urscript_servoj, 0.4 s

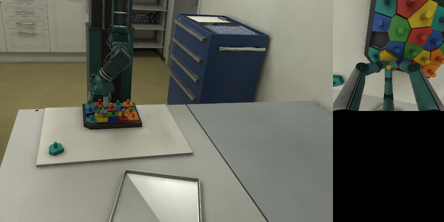R joints 13 -3 101 -41 -100 -90, 329 -131 79, 0 0 -100, 34 94 0, 7, tips 0 -12 151, 11 6 151, -10 6 151. Torso joints 737. Base. Camera 1451 -353 691, -81 37 -46, 37 92 10
servoj([0.2278, -0.0553, 1.7630, -0.7110, -1.7503, -1.5698])
rq_move(242)
set_thumb([0.000, -0.012, 0.151])
set_index([0.011, 0.006, 0.151])
set_middle([-0.010, 0.006, 0.151])
set_torso([0.737])
set_base([0.000, 0.000, 0.0000])

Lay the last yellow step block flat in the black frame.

servoj([0.2311, -0.0561, 1.7165, -0.7043, -1.7125, -1.5391])
rq_move(255)
set_thumb([0.000, -0.004, 0.147])
set_index([0.000, 0.000, 0.145])
set_middle([0.001, -0.001, 0.144])
